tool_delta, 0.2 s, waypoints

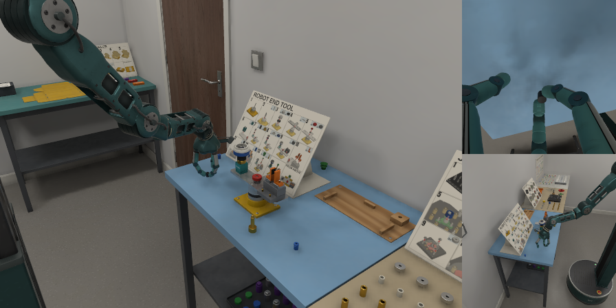R -97 641 1169, 0 100 1, -28 1 -96, 41, tips 0 -56 152, 12 7 153, -13 8 153. Base. Camera 1529, -1 44 90, 100 2 0

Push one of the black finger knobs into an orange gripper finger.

R504504455500500499486t500500499i493495496m509495496 B500500500
